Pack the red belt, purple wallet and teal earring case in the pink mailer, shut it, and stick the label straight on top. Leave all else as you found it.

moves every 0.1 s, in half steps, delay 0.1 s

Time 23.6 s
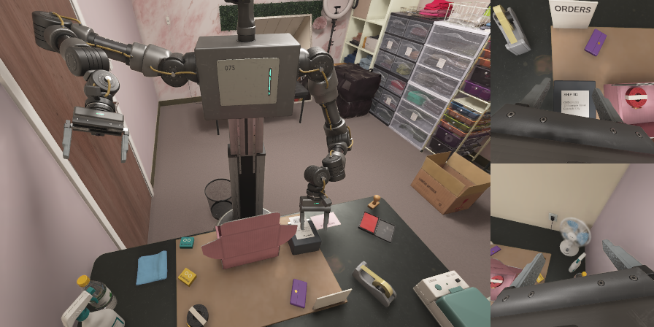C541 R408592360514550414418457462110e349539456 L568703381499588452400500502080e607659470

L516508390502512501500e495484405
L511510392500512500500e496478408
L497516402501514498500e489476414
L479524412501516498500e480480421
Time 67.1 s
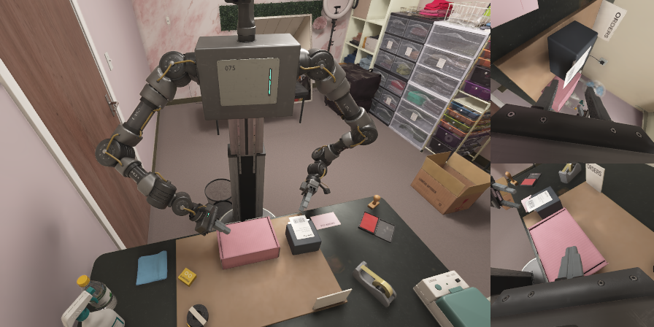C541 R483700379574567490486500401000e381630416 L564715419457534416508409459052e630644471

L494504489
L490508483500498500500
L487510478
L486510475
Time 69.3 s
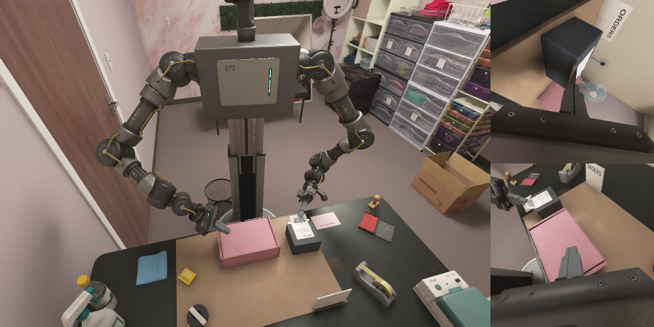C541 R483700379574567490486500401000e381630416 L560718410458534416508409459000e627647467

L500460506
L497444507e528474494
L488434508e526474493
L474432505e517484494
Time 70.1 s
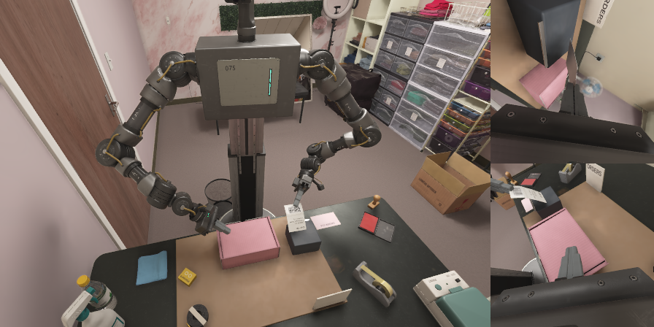C541 R483700379574567490486500401000e381630416 L550700410458535416508409458000e630644464

L394502464e419552472
L396502463500498500500e414548472
L396500464e410544472
L396500464e407540473
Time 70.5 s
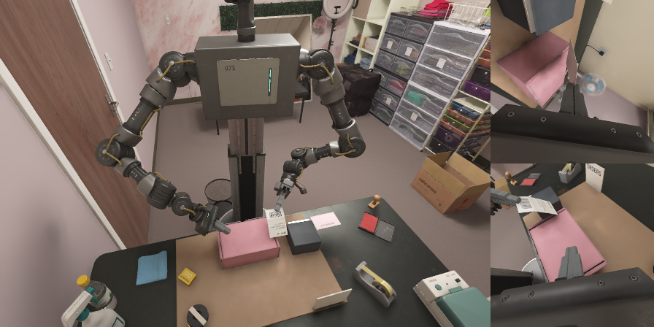C541 R483700379574567490486500401000e381630416 L529700403459535416508409459000e613654459

L399500466e410532477
L407502469e414526478
L424502474500498500500e427518483
L445500480
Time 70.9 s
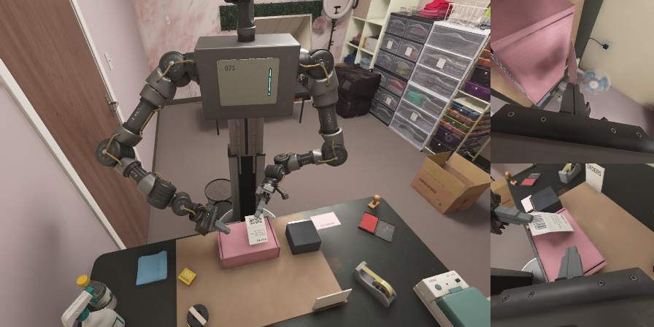C541 R483700379574567490486500401000e381630416 L506700395460535415509409459000e591662453

L471500491
hold
hold
hold
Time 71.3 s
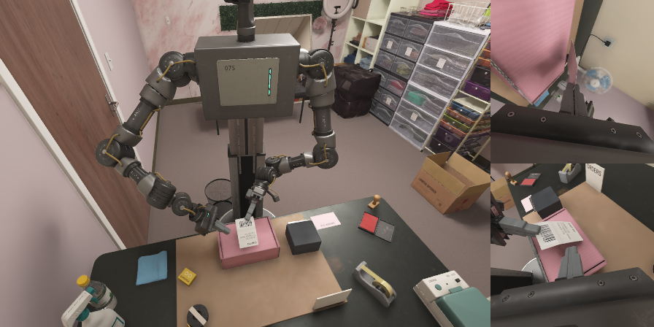C541 R483700379574567490486500401000e381630416 L500700393461535415509409459000e587663452

L500500500
L500504500
R502502501 L500512500
R509504499 L499522504
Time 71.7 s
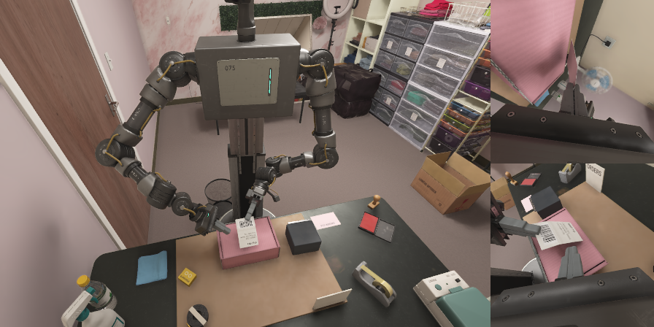C541 R483700379574567490486500401000e382630416 L500701393460535415509409459000e587663452

R520510497500502500500 L498530510
R538518496500504500500 L498532514
R553526498499504502500 L498532514
R562534501 L497530514
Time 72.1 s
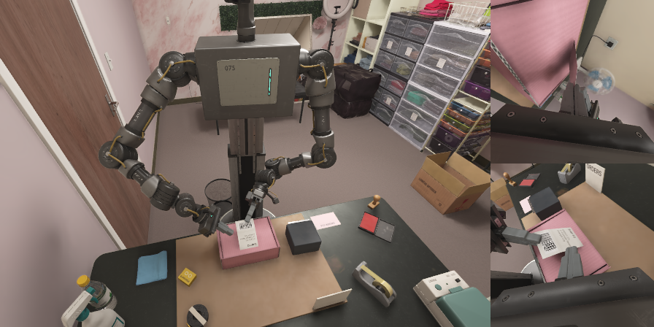C541 R488703378574567489485500401000e388635414 L500707395460535415509409459000e585664455

R561540503 L497530512
R550542505 L499524508
R535542505 L500518506
R518538503 L499512504
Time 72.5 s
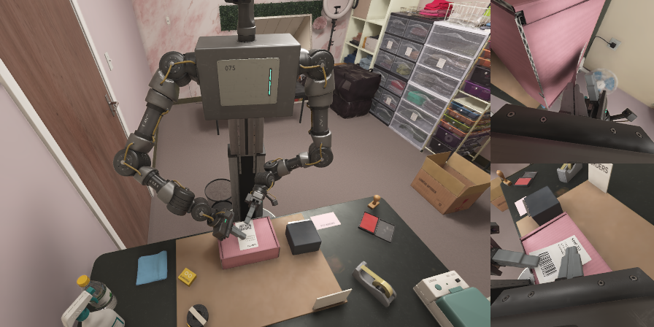C541 R500711379573567488484500401000e398641413 L499712397460534415509409459000e583665457

R508532501 L499508502
R503522499
R502516501
R500510500 L500500500500500500513
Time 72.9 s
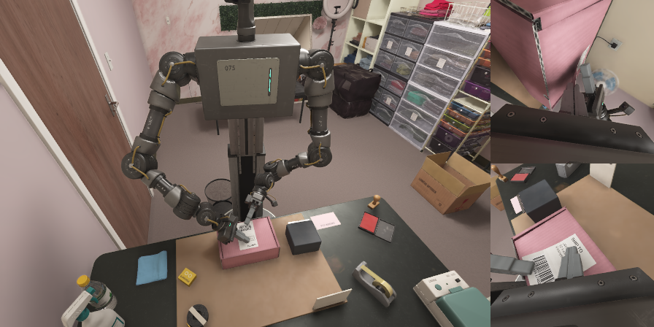C541 R502717379573567488484500401000e401643414 L499714397460535415509409459000e583665458

R499506502
hold
hold
R497506501
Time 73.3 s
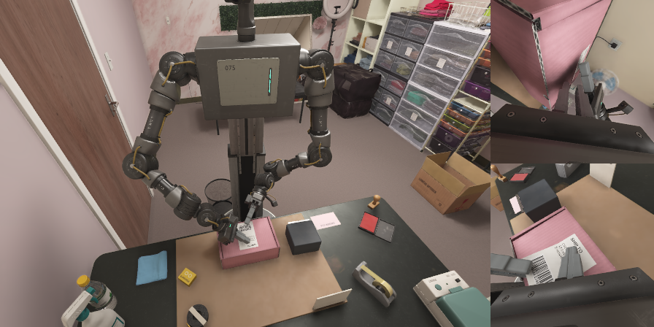C541 R502717379574567488484500401000e401643414 L499714397460535415509409459013e582665458

L500500500
hold
hold
L505496509
L511492520e514498503
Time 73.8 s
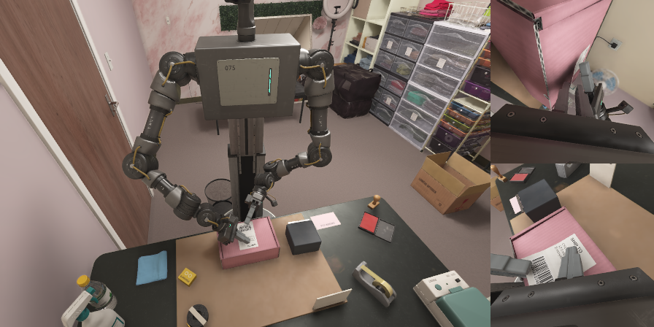C541 R502717379574567488484500401000e401643414 L500713398460535415509409459013e583665458

L520486530
R499506504 L530480534
R497506512 L547472534
R494506521 L567464527500500500520
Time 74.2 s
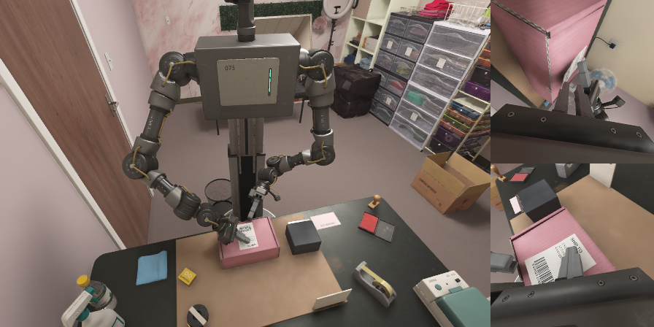C541 R502717379574567488484500401000e401643414 L504710404460535415509409459013e587665460

R492508531 L584462521
R489508537 L593464520499500502540
R490508541 L596468519499500502540
R489508543 L593472520500500500540e590460528
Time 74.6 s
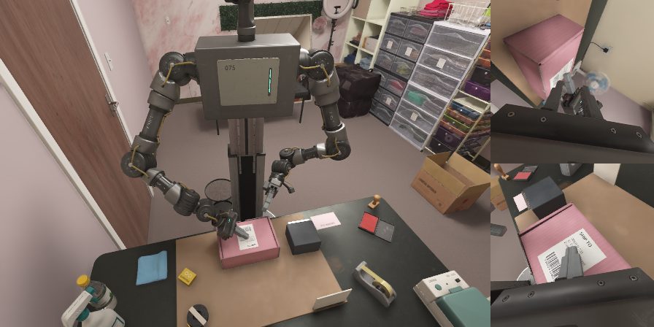C541 R500717387574566488484500401000e397644418 L524702409460535415509410458049e609658464

R488508540 L578478516500500500531
R490506541 L560484511
R491506539 L533490505
R491506533
